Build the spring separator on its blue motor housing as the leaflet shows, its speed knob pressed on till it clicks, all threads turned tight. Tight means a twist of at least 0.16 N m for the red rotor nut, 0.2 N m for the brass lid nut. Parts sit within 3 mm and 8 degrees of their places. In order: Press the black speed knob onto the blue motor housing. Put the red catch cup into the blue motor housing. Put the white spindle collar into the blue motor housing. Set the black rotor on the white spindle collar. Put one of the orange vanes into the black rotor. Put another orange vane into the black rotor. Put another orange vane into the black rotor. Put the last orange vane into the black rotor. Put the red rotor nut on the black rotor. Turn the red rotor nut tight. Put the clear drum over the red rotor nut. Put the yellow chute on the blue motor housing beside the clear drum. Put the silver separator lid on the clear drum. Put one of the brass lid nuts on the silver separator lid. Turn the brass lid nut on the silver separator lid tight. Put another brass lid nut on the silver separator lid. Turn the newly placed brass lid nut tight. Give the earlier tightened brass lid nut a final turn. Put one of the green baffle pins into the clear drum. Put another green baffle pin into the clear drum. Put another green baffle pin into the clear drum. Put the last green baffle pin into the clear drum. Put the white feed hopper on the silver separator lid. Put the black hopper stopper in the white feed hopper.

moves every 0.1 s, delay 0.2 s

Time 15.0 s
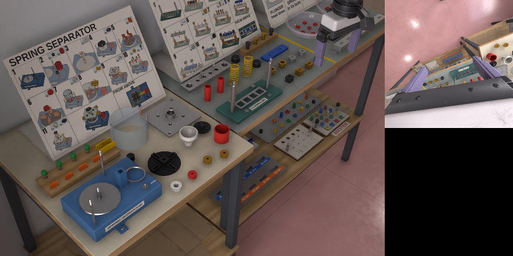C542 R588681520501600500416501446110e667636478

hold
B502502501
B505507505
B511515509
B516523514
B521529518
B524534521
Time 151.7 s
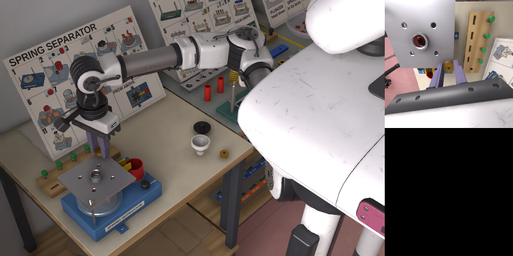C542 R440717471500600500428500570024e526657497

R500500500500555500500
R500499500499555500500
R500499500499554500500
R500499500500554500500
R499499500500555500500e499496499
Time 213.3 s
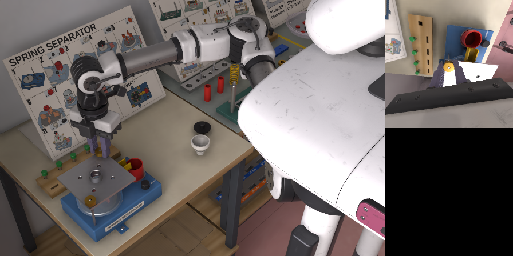C542 R440717471500600500590500456023e527651496

hold
R500498500
R500491500500499500500
R498484502500499500496
R491484508500498500500
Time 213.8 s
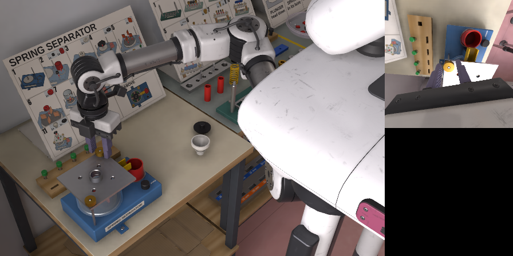C542 R440716471500600500589500455033e527650496

R482490514500497500500
R473503522500495500500
R467514527500494500500
R465523528500494500500
R467530526500494500500
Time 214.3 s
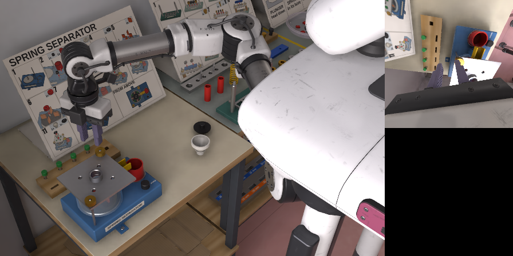C542 R431713478500600500592500461029e519651494

R473535522500494501500
R481537517501494501500
R489530510501496500500
R495521504501497500500
R498510501
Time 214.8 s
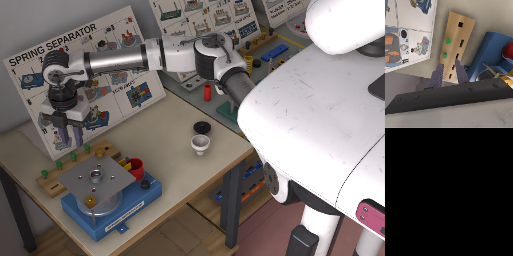C542 R418727490500600499595499470029e508660492

R500503500
hold
hold
R500508501
R500515501
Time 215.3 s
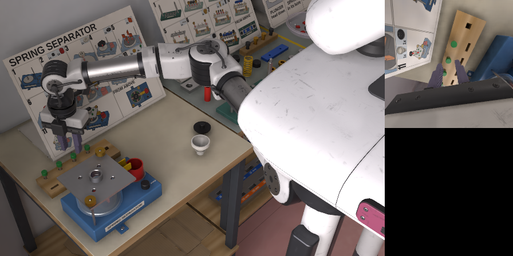C542 R417733491501600500596499473029e506663491

R500516500
R500513500500500501500
R500508501
hold
hold
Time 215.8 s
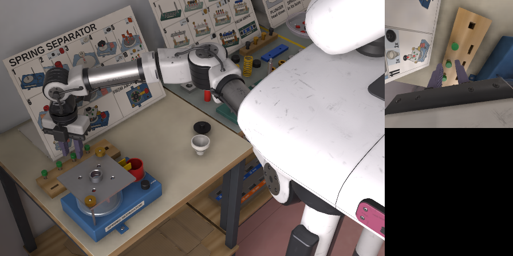C542 R417739491500600500596500473029e506667491

R500500499500500500495
hold
R500500500
hold
R500500500500500500495
R500500500500500500495
R500500500500500500495
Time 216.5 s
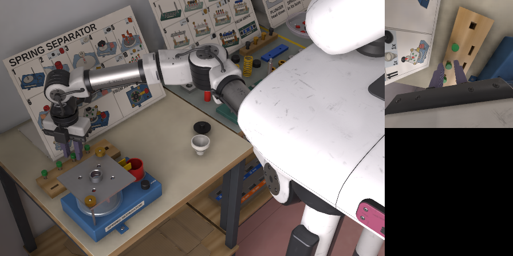C542 R417739491500600500596500473022e506667491

R500500500500500500495
R500500500500500500495
R500500500500500500495
hold
hold
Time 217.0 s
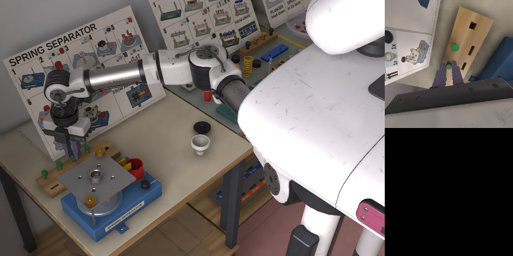C542 R417739491500600500596500473014e506667491

R500498500
R500490500
R501481499
R505470494
R510462487
R516459480
R520460475e518481505
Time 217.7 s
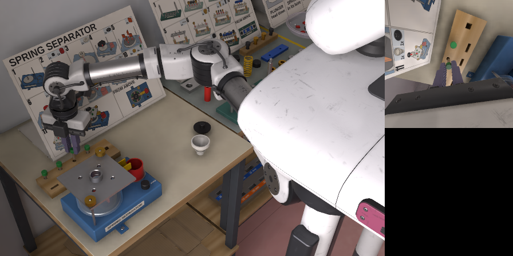C542 R417732490499600500596501473014e508662492

R523463471e518481504
R525466469
R527469467
R527474466
R525486469
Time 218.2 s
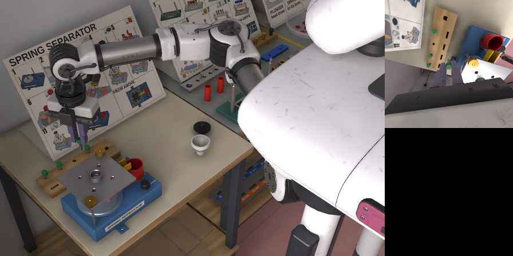C542 R428712476499600500596501473014e517651494

R521498474
R513508483
R506513491
R502509497
R500503500
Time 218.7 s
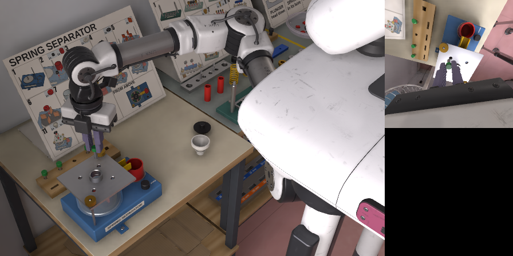C542 R440706462500600500596500473014e524645495

hold
R500500500
R500501500
R500503500
R500506500
R500508500
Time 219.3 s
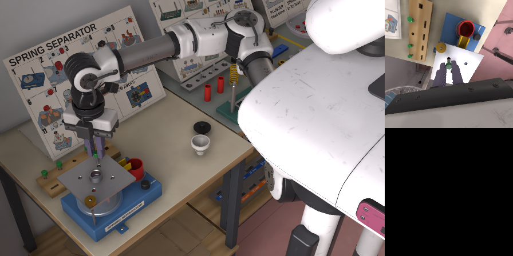C542 R440709461500600500596500473014e524647495

R500509500
R500511500
R500513500
R500514500
R500512500
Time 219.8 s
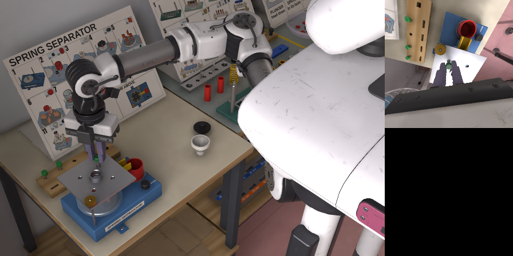C542 R440714461500600500596500473014e524649495

R500506500
R500502500
hold
hold
R500501500500500500510
R500501500500500500509
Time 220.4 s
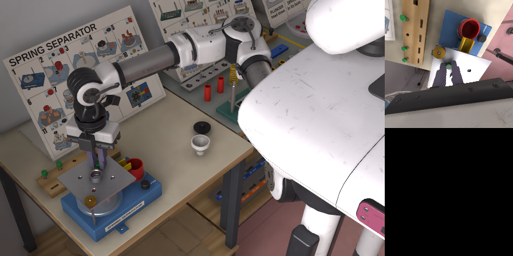C542 R440717461500600500596500473014e524651496

hold
hold
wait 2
R499494501
R498486502
R490483507500500500506e495496498
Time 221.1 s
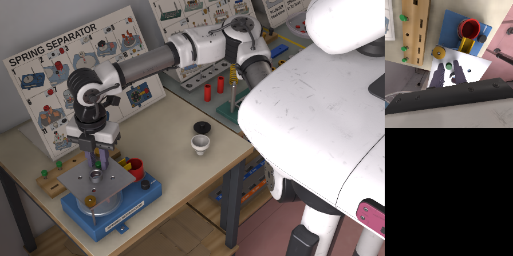C542 R440718461500600500596500473023e524650496

R478486515e485500496
R466495522e477504494
R459505528e468508491
R457515529e466514490
R458523529500500500500
